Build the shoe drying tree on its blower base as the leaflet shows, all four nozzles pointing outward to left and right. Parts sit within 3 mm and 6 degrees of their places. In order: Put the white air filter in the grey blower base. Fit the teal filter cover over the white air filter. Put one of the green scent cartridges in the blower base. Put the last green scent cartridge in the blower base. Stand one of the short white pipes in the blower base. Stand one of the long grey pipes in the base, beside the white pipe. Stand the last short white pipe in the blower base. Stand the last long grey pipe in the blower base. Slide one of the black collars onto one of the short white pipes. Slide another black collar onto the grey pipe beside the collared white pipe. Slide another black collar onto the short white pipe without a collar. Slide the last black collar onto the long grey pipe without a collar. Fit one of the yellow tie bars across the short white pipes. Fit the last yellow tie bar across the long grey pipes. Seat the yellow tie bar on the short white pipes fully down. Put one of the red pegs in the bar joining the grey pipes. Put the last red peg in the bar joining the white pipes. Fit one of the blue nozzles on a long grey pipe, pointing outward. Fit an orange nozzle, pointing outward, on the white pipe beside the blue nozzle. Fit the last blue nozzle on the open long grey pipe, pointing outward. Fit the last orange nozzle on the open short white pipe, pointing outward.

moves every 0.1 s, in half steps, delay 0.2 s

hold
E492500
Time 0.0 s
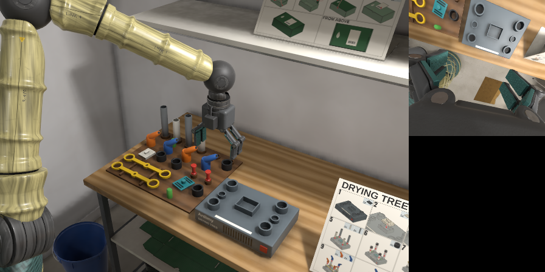C532 R512661485500600500583499445112e404553468

E475500
E460500
E460500
hold
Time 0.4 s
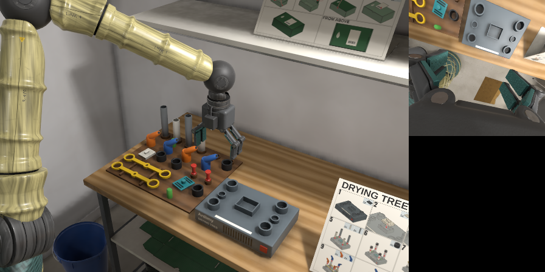C532 R512661485500600500583499445112e404553468

hold
hold
hold
hold
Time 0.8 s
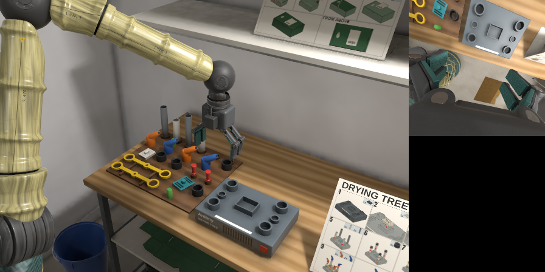C532 R512661485500600500583499445112e404553468

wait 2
R496494505500500500460
R491490513500500500460
R478496531500500500460e489492485
R464506551500502500460e489490480
R451518569500502500460e488490484
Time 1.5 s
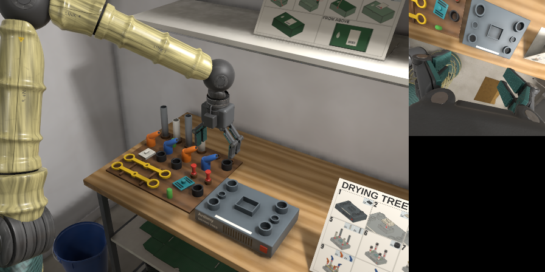C532 R510660487500600500583499445081e402552467

R441532584500502500460e492494491
R433542595500502500500e492500503
R432546600502504501500e500504506
R431550601e506506511
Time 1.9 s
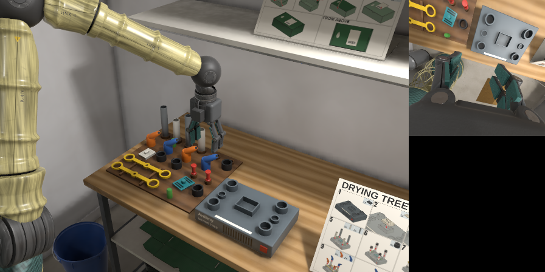C532 R499665503501600499582499443064e399551466

R431554601502502501500e514508512
R430556598502502501500e524508513
R430556598502504501500e535510515
R433556598e541514520
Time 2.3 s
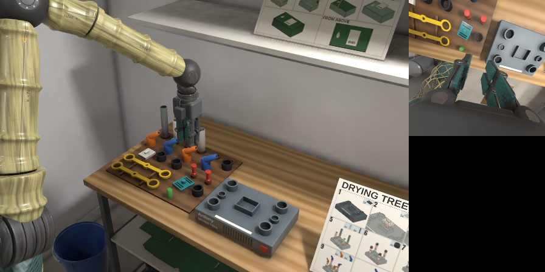C532 R484676525501600499581499442032e402553470

R435560597503502500500e532522533
R433562595502502501500e530528542
R432562597502504501500e537532543
R435562597e533540547
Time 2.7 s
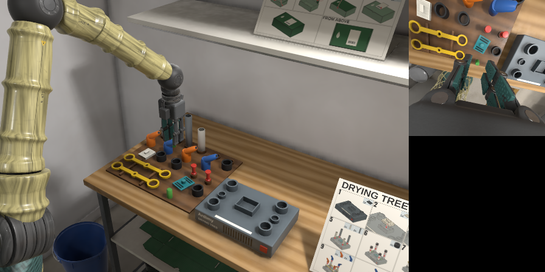C532 R470689546501600499580499440032e408558477

R436564595502502501500e524546555
R435566597502502501500e527550560
R436568595503504500500e534554559
R438570589e525560559
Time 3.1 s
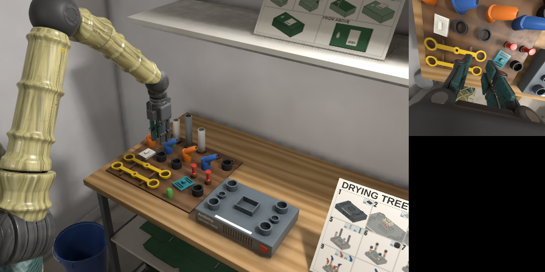C532 R456703567500600499579499438032e413568489

R444570583502502501500e525564559
R450564573502502501500e519560554
R460558561e524554545
R472550542e519544533
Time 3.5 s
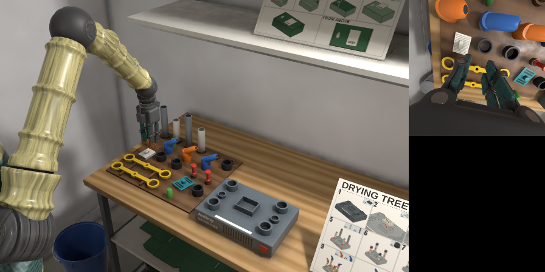C532 R443717586500600499578499437032e418581502

R485542524503502500500e510534525
R492534512e504524517
R497522503e502514510
R501510498e502506504
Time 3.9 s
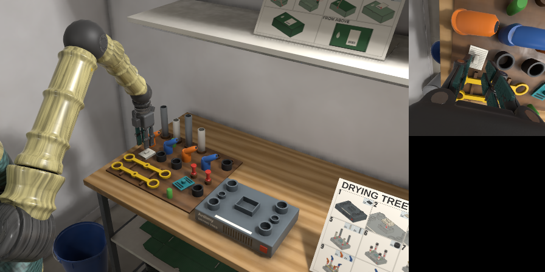C532 R437728594500600500577500436032e420589508

R501504498e502502501
Re502500501
hold
hold
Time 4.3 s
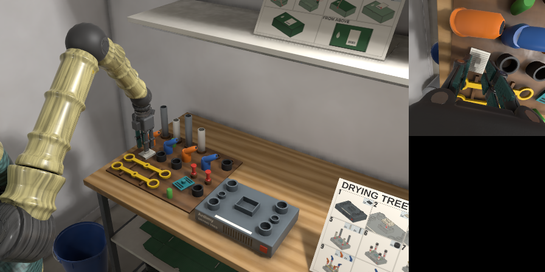C532 R437730594500600500577500436032e420590509

hold
R502504501
R503512503498498499500e513510503
R503522503e524518505
R503530503e520520507
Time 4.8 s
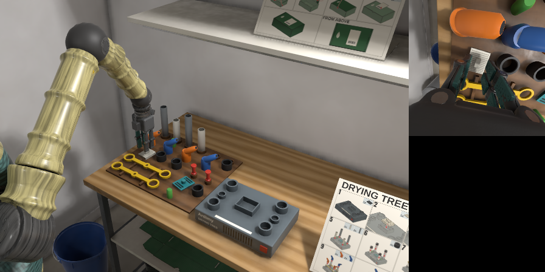C532 R437731594500600500577500436032e421591509

R502524501e509514508
R500514500
hold
hold
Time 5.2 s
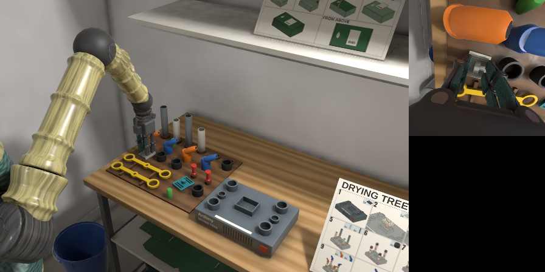C532 R438736595501600500577499437032e424594511

R500500500
hold
hold
hold
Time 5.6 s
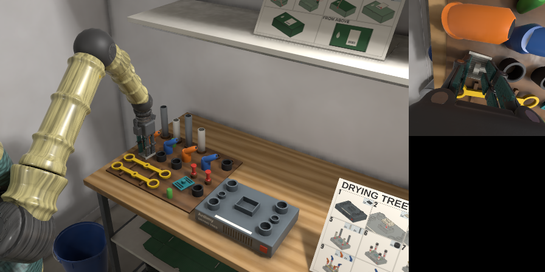C532 R438737595501600500577499437032e424594511

R500498500500500500477
hold
hold
hold
R500498500500500500496
